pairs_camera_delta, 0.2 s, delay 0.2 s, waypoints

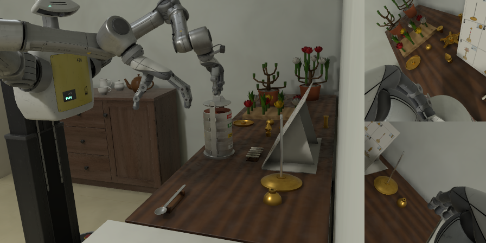R -57 -44 1021, 7 97 25, 99 -3 -15, 104, tips 7 -22 127, 25 124 128, 7 124 128, -11 124 124. L 140 -122 1478, 3 99 13, -47 13 -87, 0, tips 17 -42 135, 24 -57 133, 7 -55 131, -11 -86 131. Base. Camera 531, -7 -97 -25

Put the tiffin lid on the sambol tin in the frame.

R: position x=+1 y=+0 z=+0 rotation rx=-0.1 ry=+0.0 rz=+0.0 thumb thumb_x=+0 thumb_y=+0 thumb_z=+0 index index_x=+0 index_y=+0 index_z=+0 middle middle_x=+0 middle_y=+0 middle_z=+0 ring ring_x=+0 ring_y=-1 ring_z=+1 | L: position x=+1 y=+28 z=+7 rotation rx=+0.9 ry=-0.1 rz=-0.1 thumb thumb_x=+2 thumb_y=-10 thumb_z=-3 index index_x=-1 index_y=+6 index_z=-2 middle middle_x=-1 middle_y=+6 middle_z=-3 ring ring_x=+0 ring_y=+0 ring_z=+0 | base forward=+0 left=+0 turn_left=+0.0
